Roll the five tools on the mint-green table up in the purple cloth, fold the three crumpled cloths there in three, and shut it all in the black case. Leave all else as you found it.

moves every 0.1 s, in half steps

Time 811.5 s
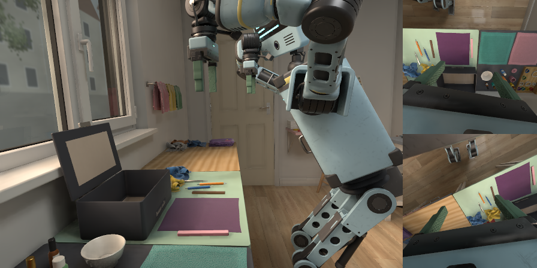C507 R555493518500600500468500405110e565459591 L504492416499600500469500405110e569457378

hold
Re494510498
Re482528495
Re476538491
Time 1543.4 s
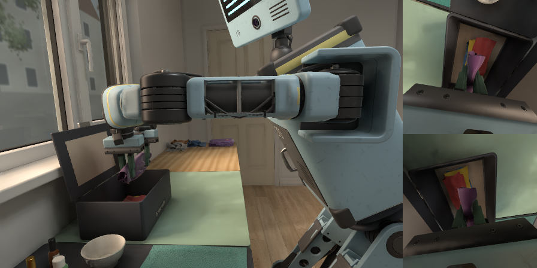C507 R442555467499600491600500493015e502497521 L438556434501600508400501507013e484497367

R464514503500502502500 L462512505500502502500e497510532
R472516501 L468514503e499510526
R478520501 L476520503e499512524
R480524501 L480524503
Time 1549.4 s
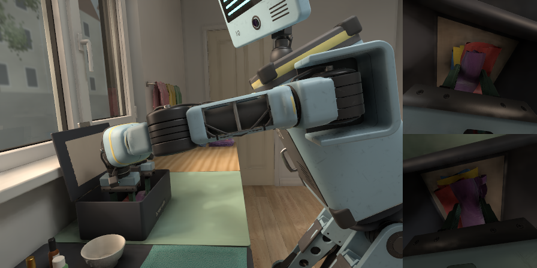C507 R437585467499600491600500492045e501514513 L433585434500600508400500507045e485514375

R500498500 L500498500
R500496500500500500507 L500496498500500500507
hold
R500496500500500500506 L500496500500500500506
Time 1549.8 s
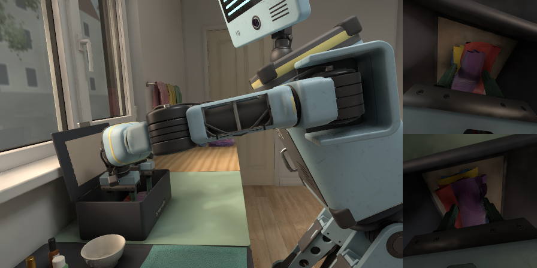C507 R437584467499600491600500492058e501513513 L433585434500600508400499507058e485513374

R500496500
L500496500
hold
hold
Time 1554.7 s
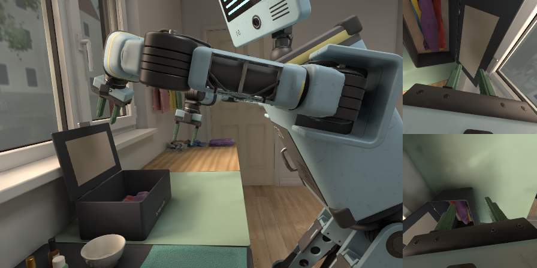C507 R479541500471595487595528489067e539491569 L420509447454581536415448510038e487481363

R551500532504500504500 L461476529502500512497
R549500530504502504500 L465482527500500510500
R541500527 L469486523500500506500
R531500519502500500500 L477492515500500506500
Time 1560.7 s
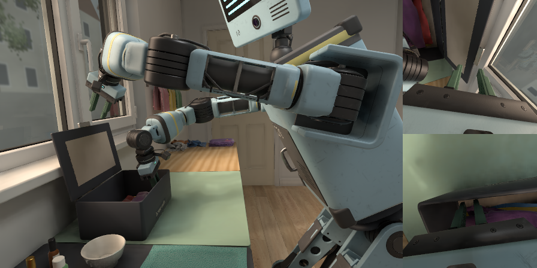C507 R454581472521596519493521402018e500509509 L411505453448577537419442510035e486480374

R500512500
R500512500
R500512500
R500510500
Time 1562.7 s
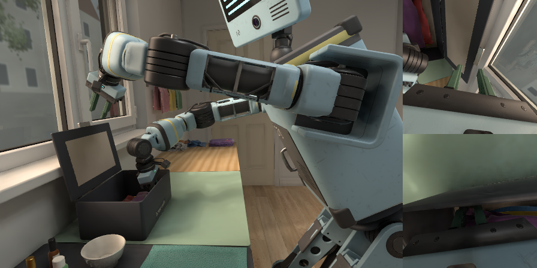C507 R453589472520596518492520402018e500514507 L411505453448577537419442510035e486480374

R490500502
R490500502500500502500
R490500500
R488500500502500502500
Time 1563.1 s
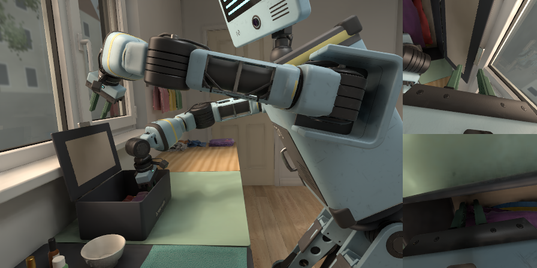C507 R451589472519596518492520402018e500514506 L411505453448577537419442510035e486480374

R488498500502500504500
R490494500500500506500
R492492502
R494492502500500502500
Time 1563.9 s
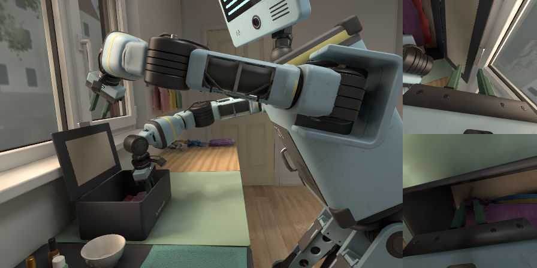C507 R448587473516597519491521403018e500513505 L411505453448577537419442510035e486480374

R500498500
hold
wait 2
R504498498498500500500
R510498496496500500496e499490514
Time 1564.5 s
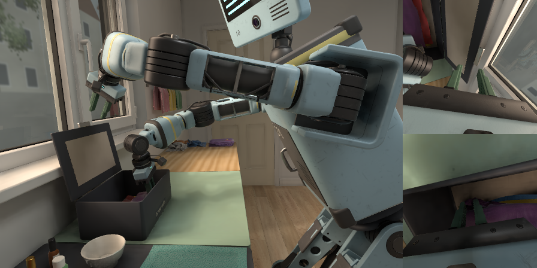C507 R449586472516597518491520402017e500512506 L411505453448577537419442510035e486480374

R514498495492502498500
R518498495488502496500 L500500500
R520502495492500494500
R520508495
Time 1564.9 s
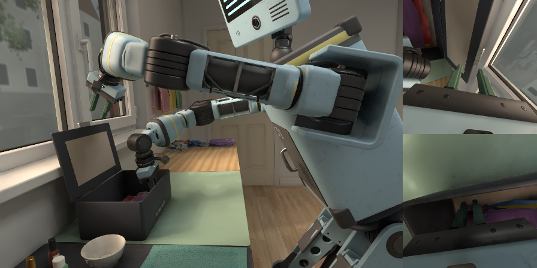C507 R452586471519597512491514401014e500511511 L411505453448577537420442510035e486480374

R514508497498500496500
R508506500
hold
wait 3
R500502500
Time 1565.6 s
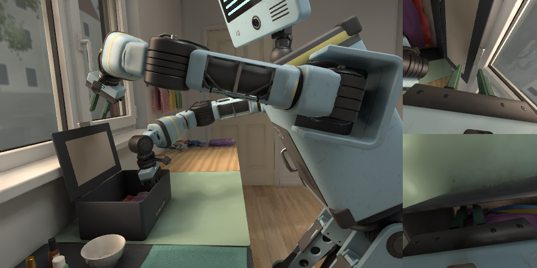C507 R454587471520597512491513401014e500512512 L411505453448577537419442510035e486480374

R500504500
R500506500
R500508500
R500508500
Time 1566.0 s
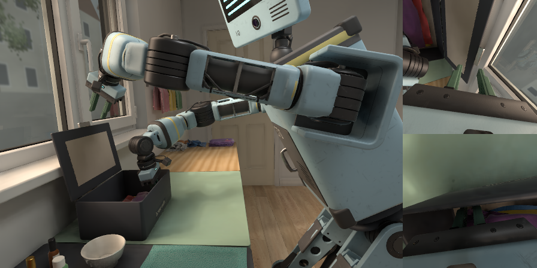C507 R454589471520597512491514401014e500513511 L411505453448577537419442510035e486480374

R500508500
R500508500
R500510500502500500500
R500510500
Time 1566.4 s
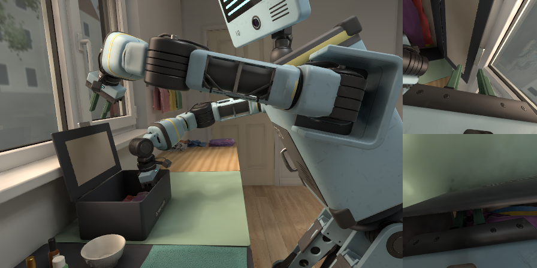C507 R454590471520597512491514401014e500514510 L411505453448577537419442510035e486480374

R500508498
R500506500
R500506500
hold
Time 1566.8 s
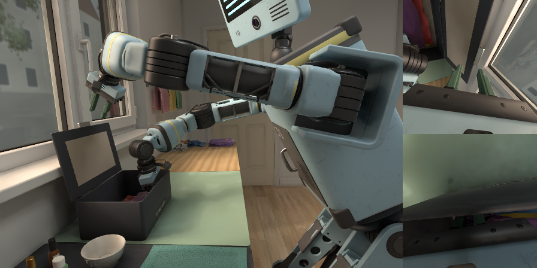C507 R454592471520597512491514401014e501515510 L411505453448577537419442510035e486480374

R500502500
hold
hold
R498498500
R496498502
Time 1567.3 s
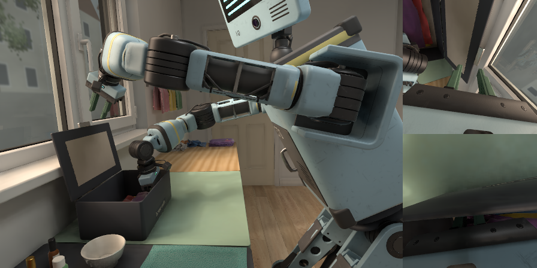C507 R454592471520597512491514401014e501515510 L411505453448577537419442510035e486480374

R494496500498502502500
R492498500
R490498502500500502500
R490500500500500502500
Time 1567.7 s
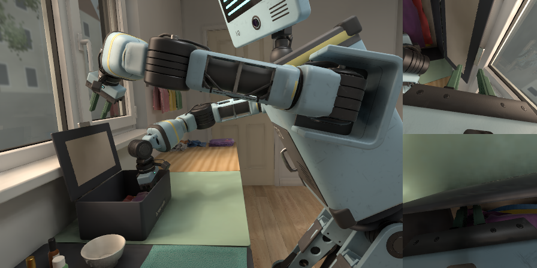C507 R452592472519597512490514401014e500515509 L411505453448577537419442510035e486480374

R488498500500500502500
R488500500500500504500
R488500502
R490500502500500502500
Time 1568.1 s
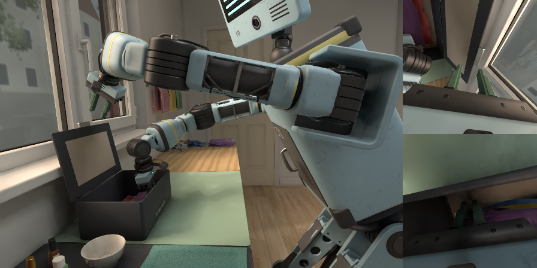C507 R450592472517598512490514401014e500515508 L411505453448577537419442510035e486480374

R490500500500500502500
R490500500
R492496500500500502500
R494494500
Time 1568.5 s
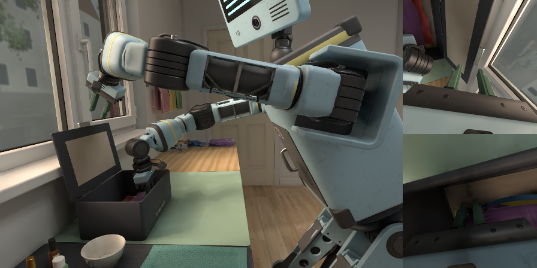C507 R448591472515598512490513401014e500515507 L411505453448577537419442510035e486480374

R494492502
R494494502
R496494500
R498496500
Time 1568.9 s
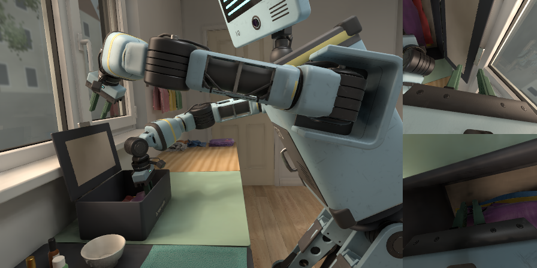C507 R447590472515598512490513401014e500515507 L411505453448577537419442510035e486480374

hold
hold
hold
R504500500
R508500498
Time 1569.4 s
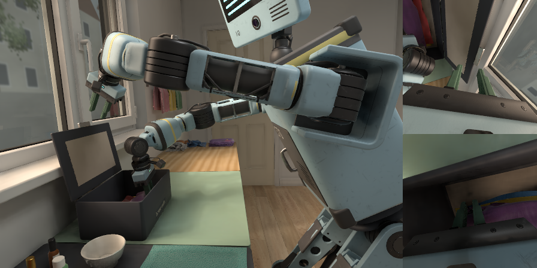C507 R447590472515598512490513401014e500514507 L411505453448577537419442510035e486480374

R510498498
R514496497
R514494499502498500500e500486512
R514494499
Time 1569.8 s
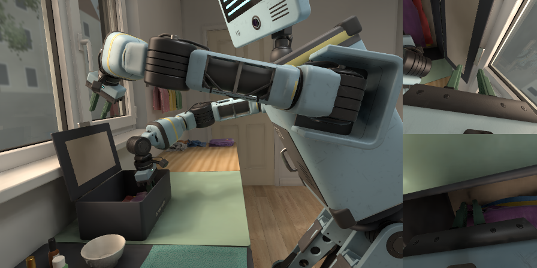C507 R449589472515598512490514401014e500513509 L411505453448577537419442510035e486480374

R512490500
R510488500
R508484498
R506486498
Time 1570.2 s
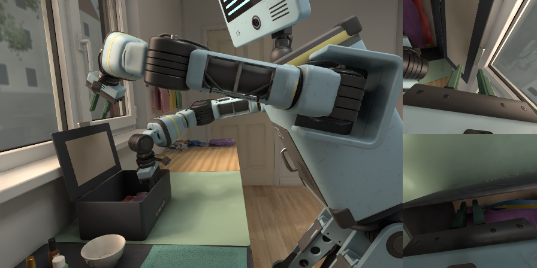C507 R452586472515598513491514401014e500511512 L411505453448577537419442510035e486480374

R504488500
R502492500
hold
hold
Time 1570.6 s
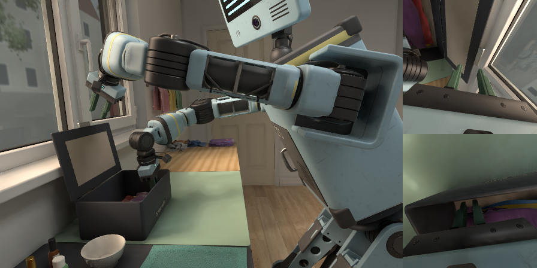C507 R452585471515598513491514401014e500510513 L411505453448577537419442510035e486480374

R500500500
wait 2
R500488500
R500474500
R500456500
R500446500498502500500
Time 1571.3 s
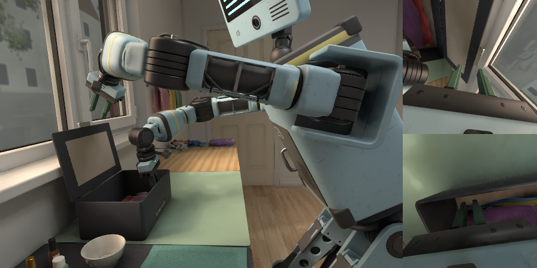C507 R452579471515598513491514401014e500507514 L411505453448577537419442510035e486480374

R500438500e500462512
R500436502e502460512
R504432504498500502500e503460518
R508432506e509462528
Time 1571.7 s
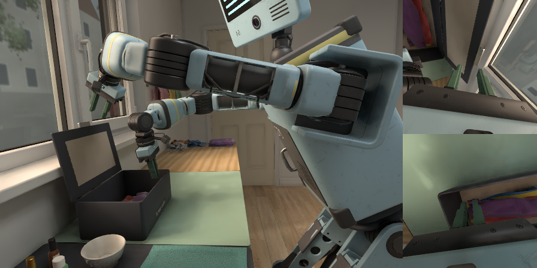C507 R453566472514598511490513401014e501499517 L411505453449577537419442510035e486480374

R512432510496500504500e509460532
R518440509496500504503
R521450513496496506500
R523464517496492508500
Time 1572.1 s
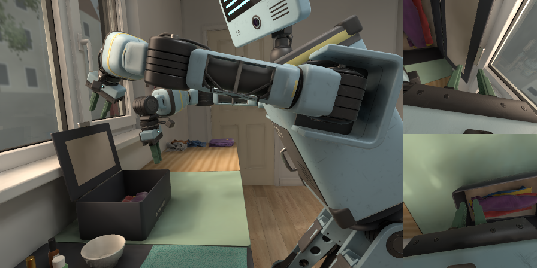C507 R456553474510599509491510401017e503491525 L411505453448577537419442510035e486480374

R527470525494490508500
R533474533492486510506
R542478541492486510500
R546478544494486512503
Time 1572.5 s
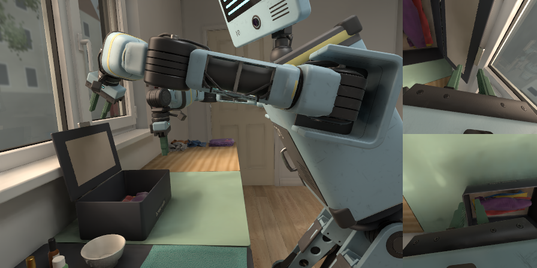C507 R464547481502600505499505400023e510488539 L411505453448577537419442510035e486480374

R548480548494486512500
R550484548492486510504e555490572
R548488548492486510500
R548490548494484510504
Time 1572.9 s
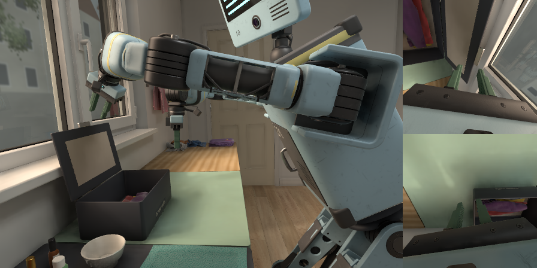C507 R474543491492600500509500400030e522487555 L411505453448577537419442510035e486480374

R548492546496484510500
R546492542496484510506
R544494542496484510500
R544496542496484510503
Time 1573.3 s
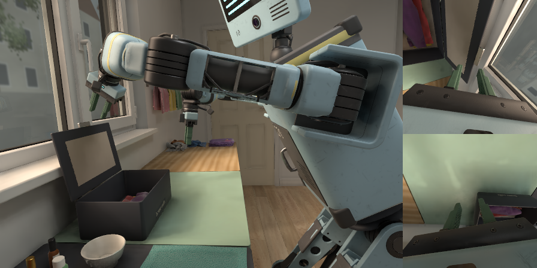C507 R484542500484599495522499402040e536489567 L411505453448577537419442510035e486480374

R539498539498486508500
R535498533498488508500
R525498525498490506500
R517500515500494504500
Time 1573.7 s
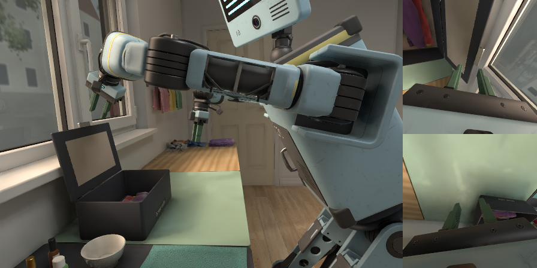C507 R492541508479597492531499405043e549491574 L411505453448577537419442510035e486480374

R508500508
R502500502500498500503
hold
hold
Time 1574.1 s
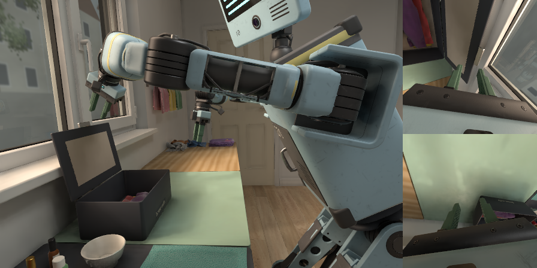C507 R493541508478597492533500405046e550492575 L411505453448577537419442510035e486480374

hold
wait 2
L494504500
L488506500
L480512503502500500500
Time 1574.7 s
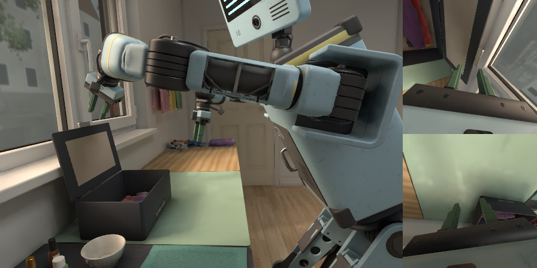C507 R493541508478597492532499405046e550492575 L410506453449577537419442510035e486480375

L474514503
L470516503
L472514503
L480512501500498502500
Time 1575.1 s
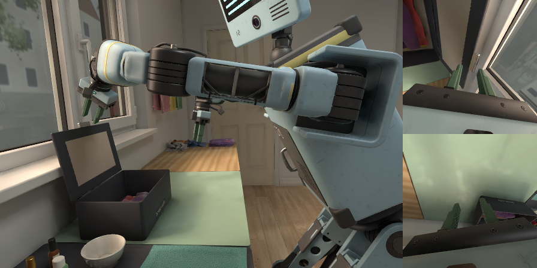C507 R493541509478597492532499405046e550492575 L404509454449577537419442509035e486483380

L488506500
hold
L498500500
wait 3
L498502500
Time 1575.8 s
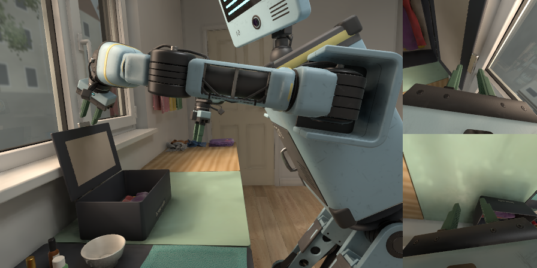C507 R493541508478597492532499405046e550492575 L403510454448577537420441509035e486484381

L496504500
L494508500
L494508502
L494510502
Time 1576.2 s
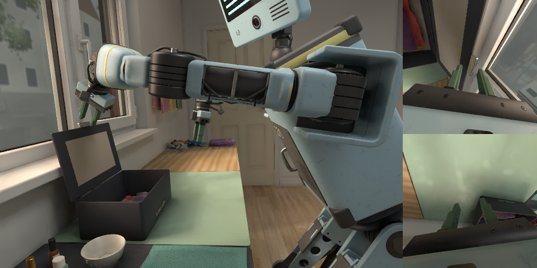C507 R493541508478597492532499405046e550492575 L401511454448577537420441509035e486484382

L494510502
L492510500
L494508500500502500500
L494510500
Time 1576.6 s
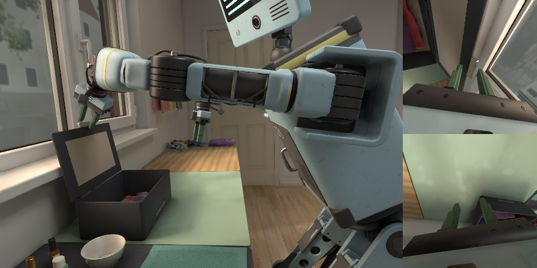C507 R493541509478597492532499405046e550492575 L400513454448577538420441510035e486486384

L492510500
L492508500
L494508502
L496506502
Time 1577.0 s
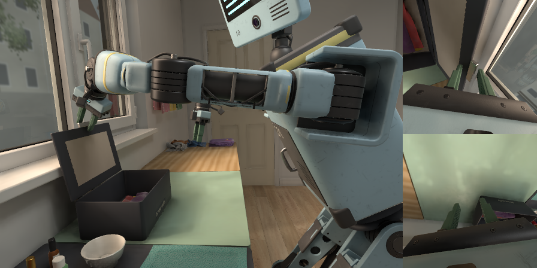C507 R493541508478597492532499405046e550492575 L399515454448577538420441510035e486487385

L498504500
hold
hold
hold
L504500500
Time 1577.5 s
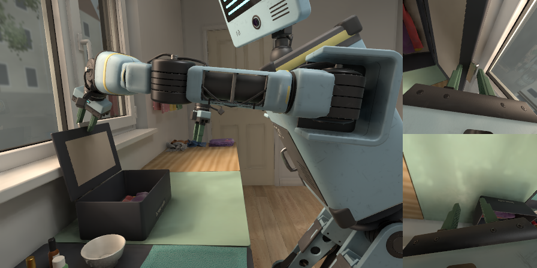C507 R493541508478597492532499405046e550492575 L398515454448577538420441510035e486487385

L510498500500500498495
L516496497
L522496497500500500491e497488472
L524498497
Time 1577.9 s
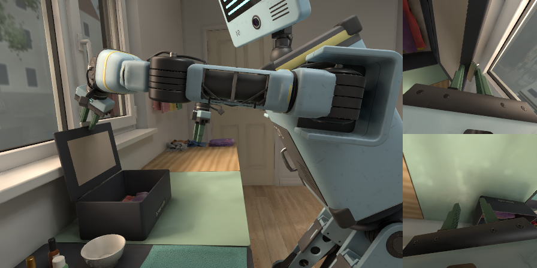C507 R493541509478597492533499405046e550492575 L402515454448577538420441510026e485486381

L526498497
L526498497
L526498497500500498496
L526498497
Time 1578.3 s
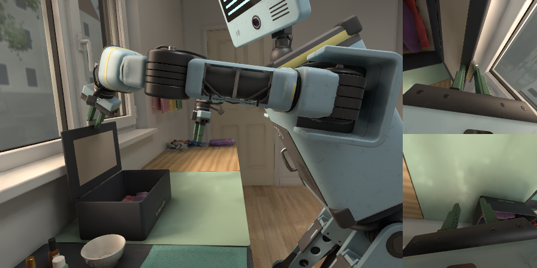C507 R493541508478597492533499405046e550492575 L407514453448577537420441509022e485485375

L526498497
L528500497
L528502497500500500497
L526502497
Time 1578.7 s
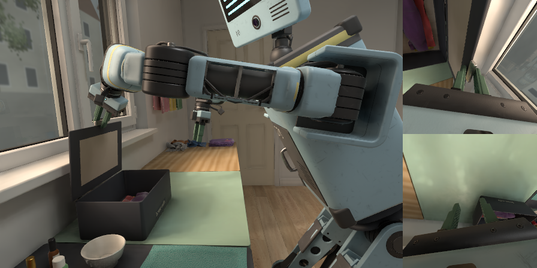C507 R493541508478597492532499405046e550492575 L413514453448577537419442509019e485484370

L524502497
L526502497
L526502497
L526502497498500500500e503492484
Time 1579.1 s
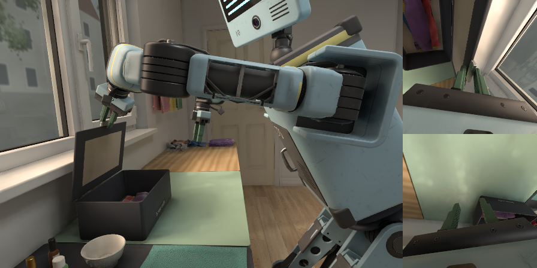C507 R493541509478597492532499405046e550492575 L418514452448577538419441509019e486484366

L526504497498498500497e504486488
L526506497
L524506497
L524510497498500500500
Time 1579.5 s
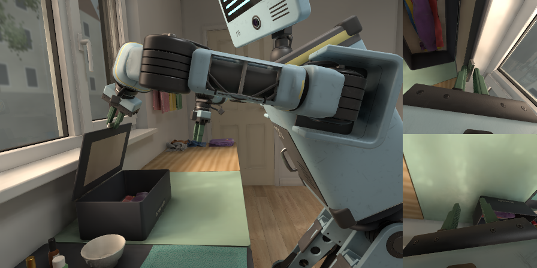C507 R493541509478597492532499405046e550492575 L423515452448577537420441509016e486482362

L524510495
L524508497
L524508497500500502500
L524510497498498504500
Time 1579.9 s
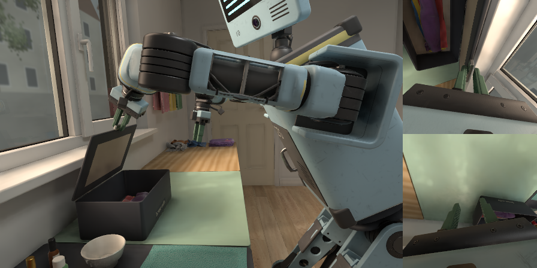C507 R493541508478597492532499405046e550492575 L429517451447577536420441509016e487482360

L522510497498498506500
L522510499500500506497
L522512499500500504500
L520512497
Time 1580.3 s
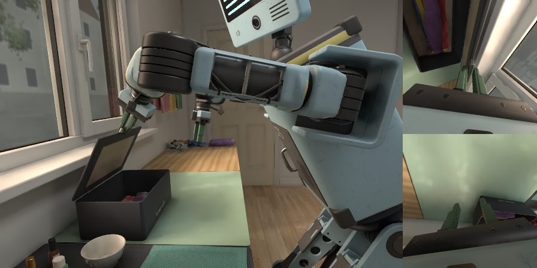C507 R493541508478597492532499405046e550492575 L434519450444575535423437509013e487483357

L516510497500500502500
L512508498500500504500
L508506500
L504502500
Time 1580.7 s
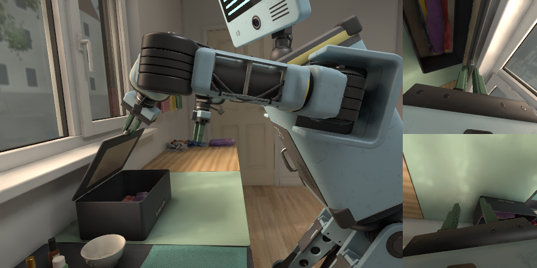C507 R493541508478597492532499405046e550492575 L437521450442574535424436509013e487483356

hold
hold
L504502500500500502500
L510506500500500504500
L516512497498498508500
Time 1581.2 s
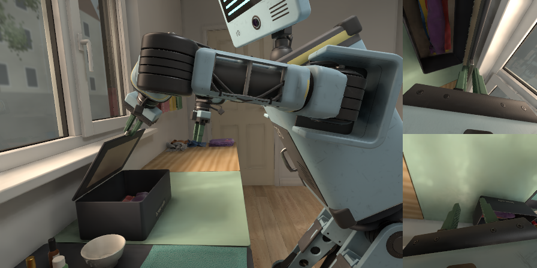C507 R493541508478597492532499405046e550492575 L437522450441573535424435509013e487484355

L518514497498498510500e502498494
L520516497500500512500e502500494
Re500494500 L520516497500500512500
L522518497500498512500
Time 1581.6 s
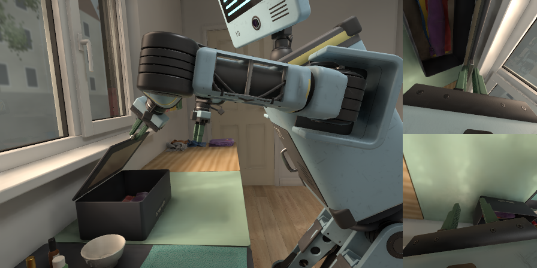C507 R493541509478597492532499405046e550491575 L441525450436568535430430508013e488484354

L522518497500498512500
L520520499500498512500
L518520499498498512500
L520522499499500514500
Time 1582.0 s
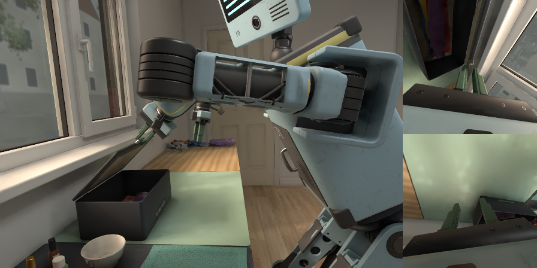C507 R493541508478597492532499405046e550491575 L446529449428561533437423507013e487486354

L518520497501500514500
L518522497501498514500
L516522497501496514500
L516522499501498514500
